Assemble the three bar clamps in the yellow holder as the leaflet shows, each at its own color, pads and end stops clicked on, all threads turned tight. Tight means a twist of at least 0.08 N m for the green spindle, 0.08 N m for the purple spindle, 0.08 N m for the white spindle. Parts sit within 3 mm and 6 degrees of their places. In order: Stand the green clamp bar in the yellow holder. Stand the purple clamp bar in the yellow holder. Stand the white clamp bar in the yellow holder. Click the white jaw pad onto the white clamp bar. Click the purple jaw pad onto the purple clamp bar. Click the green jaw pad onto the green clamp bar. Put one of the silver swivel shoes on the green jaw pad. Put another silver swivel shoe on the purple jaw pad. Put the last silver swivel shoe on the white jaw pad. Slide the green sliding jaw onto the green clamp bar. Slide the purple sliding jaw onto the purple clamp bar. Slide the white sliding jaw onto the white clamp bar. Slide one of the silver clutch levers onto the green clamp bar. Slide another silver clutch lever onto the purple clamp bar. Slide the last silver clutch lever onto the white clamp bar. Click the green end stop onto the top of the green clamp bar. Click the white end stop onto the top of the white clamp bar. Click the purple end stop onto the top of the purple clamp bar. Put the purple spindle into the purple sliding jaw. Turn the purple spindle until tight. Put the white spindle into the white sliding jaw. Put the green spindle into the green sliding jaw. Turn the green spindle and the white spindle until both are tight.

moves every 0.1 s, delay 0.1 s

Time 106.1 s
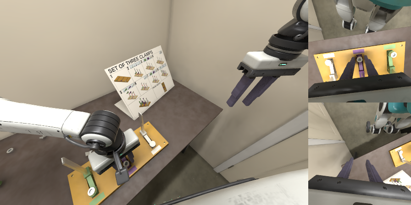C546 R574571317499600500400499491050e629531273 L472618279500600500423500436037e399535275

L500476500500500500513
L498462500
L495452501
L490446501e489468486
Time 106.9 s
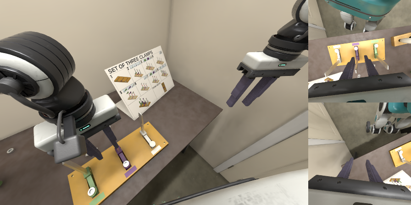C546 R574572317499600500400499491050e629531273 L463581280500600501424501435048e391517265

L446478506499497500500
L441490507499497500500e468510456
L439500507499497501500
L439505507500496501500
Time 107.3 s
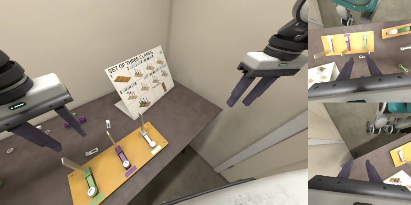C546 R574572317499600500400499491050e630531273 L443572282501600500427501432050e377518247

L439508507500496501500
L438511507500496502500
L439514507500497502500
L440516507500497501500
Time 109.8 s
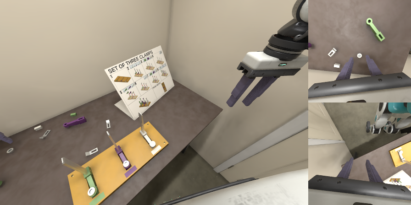C546 R574571317499600500400499491050e629531273 L336617293499600500443500418050e366540225

L500522500
L500519500e500502506
L500513500
L500506500
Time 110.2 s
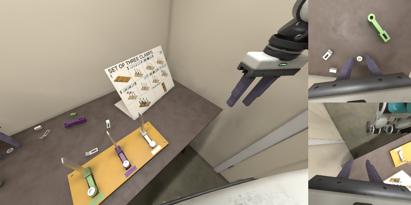C546 R574571317500600500400500491050e629531273 L336626293500600500443500418050e367542226

hold
hold
L500500500500500499460
L500500500500500499460
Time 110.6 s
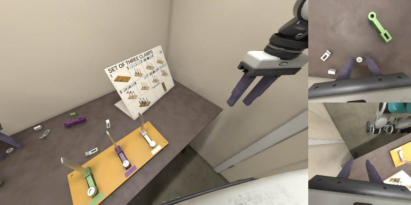C546 R574571317500600500400500491050e629531273 L336627293500600500443500418050e367542226

L500500500500500500460
hold
L500500500500500500471
hold
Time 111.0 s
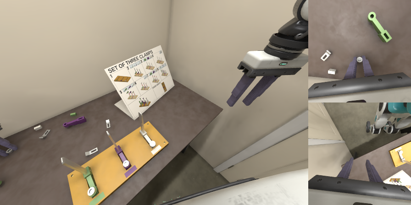C546 R574571317499600500400499491050e629531273 L336627293500600500443500418021e367542226

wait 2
L503492501
L508484501
L519478500500501500500
L530474500499502500500
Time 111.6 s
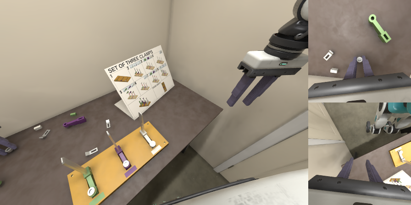C546 R574571317500600500400500491050e629531273 L337625293500600500443500418021e366540225

L540471501499502500500
L547470501500502500500
L551470501500502499500
L552471501499503498500
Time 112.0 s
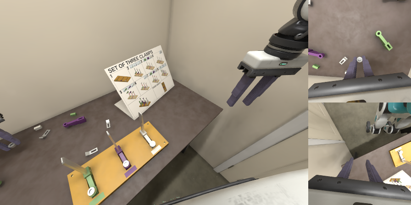C546 R574571317500600500400500491050e629531273 L354611293499600501440500420021e365537219

L553472502499503499500
L554474502499502499500
L555475502499502499500e502489512
L555477502500503499500e503489516
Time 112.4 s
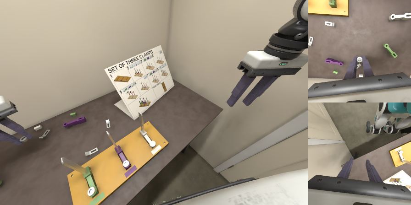C546 R574571317500600500400500491050e629531273 L378599294499600500438500422021e366535220

L555478502500503499500
L556479501499503499500
L556480502499503499500
L557482502500503499500
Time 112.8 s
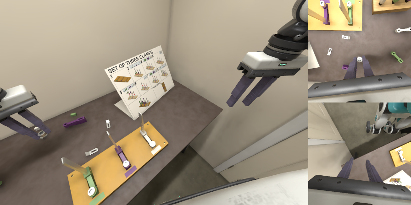C546 R574571317500600500400500491050e629531273 L399590295499600501435500424021e368531229

L557483501500503499500e515486534
L557484502e519483536
L558486502500502499500
L558488502500503499500
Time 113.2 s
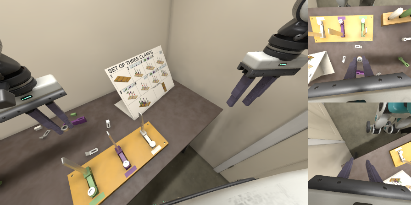C546 R574571317500600500400500491050e629531273 L424582296499600500432500427021e374525245

L558490502500503499500
L559491502500503499500
L559493502500503499500e539486535
L558496502500503499500e541487531
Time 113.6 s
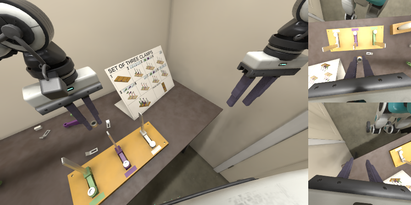C546 R574571317500600500400500491050e629531273 L453576298499600500428499430021e388519263

L558501502500503499500e544492529
L557507501500503499500e546497527
L552520501
L545533502501502499500
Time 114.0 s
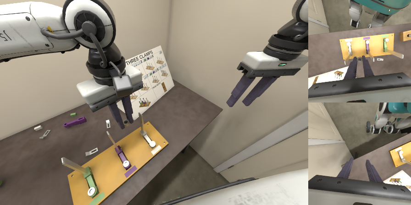C546 R574572317500600500400500491050e629531273 L479577298499600499425499433021e408515277

L534545502501502499500
L524552501
L514552501501501499500
L507548501
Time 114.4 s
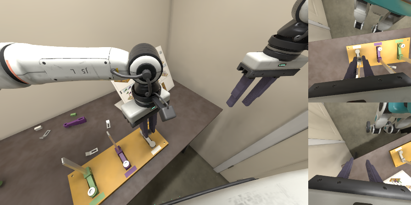C546 R574572317500600500400500491050e629531273 L495596299499600500424499435021e422523284

L502537501
L500525500
L500513500
hold
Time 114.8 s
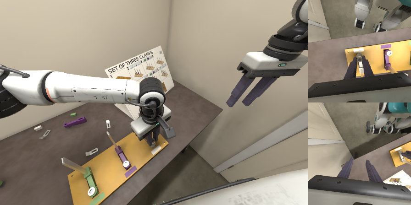C546 R574572317500600500400500491050e629531273 L497612299500600500424500436021e425532286

hold
hold
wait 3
L500506500499500500500
L500512500
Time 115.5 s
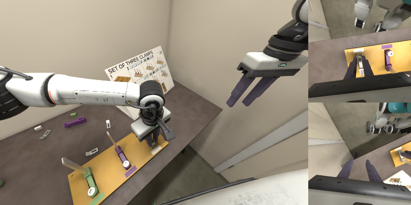C546 R574572317499600500400499491050e629531273 L497613299500600500424500436021e425533286

L500513500
L500509501
L500505500
hold
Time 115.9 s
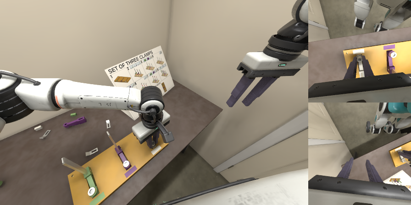C546 R574572317500600500400500491050e629531273 L497618299500600499423500436021e425536286

hold
L500501500500500500516
hold
hold
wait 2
